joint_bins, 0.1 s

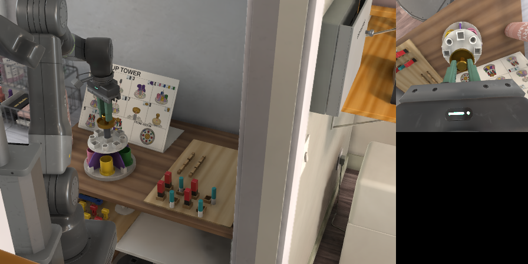R joints -4 25 95 0 60 -136, 484 -36 198, 0 0 -100, 64 77 0, 23. Torso joints 381. Base. Camera -1002 -455 1126, 84 7 -55, 9 -100 1

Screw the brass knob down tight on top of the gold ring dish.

128 128 128 128 129 168 35 128 128 128 128
